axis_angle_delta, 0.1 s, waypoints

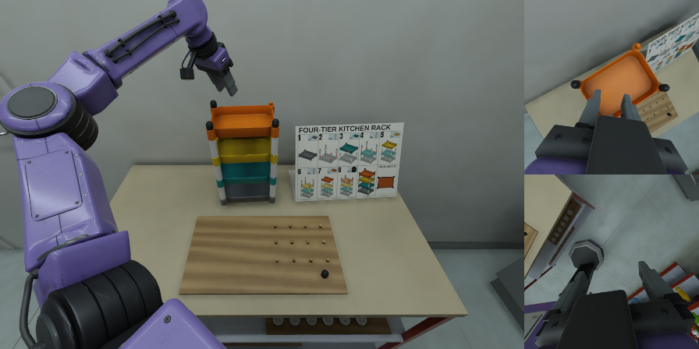R 371 -454 475, 0 0 -100, 0 -100 0, 94. L 578 538 450, 43 0 -90, -2 -100 0, 38. Base. Head 38 44. Camera 114 50 734, 57 44 -69, 61 -79 0

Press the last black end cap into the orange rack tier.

right position: 0.1 0.1 0.0
left position: -1.2 -6.0 -3.7; rotation: -0.29 0.85 -0.44 1.9
base: 0.1 0.0 0.1
head: -0.2 0.0
